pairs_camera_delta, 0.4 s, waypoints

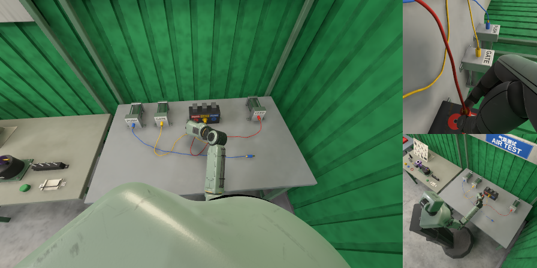R -32 -48 899, 9 -33 94, -99 -10 6, 4, tips 21 39 148, 22 71 151, 8 54 76, -14 52 67. Base. Head 43 54. Camera 790, 0 -58 -81

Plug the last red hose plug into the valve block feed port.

position x=-1 y=-7 z=+5 rotation rx=+0.1 ry=+0.2 rz=-0.1 grip=-4 thumb thumb_x=+0 thumb_y=+5 thumb_z=-1 index index_x=+0 index_y=-8 index_z=-3 middle middle_x=+0 middle_y=+0 middle_z=+0 ring ring_x=+0 ring_y=+0 ring_z=+0 | base forward=+0 left=+0 turn_left=+0.0
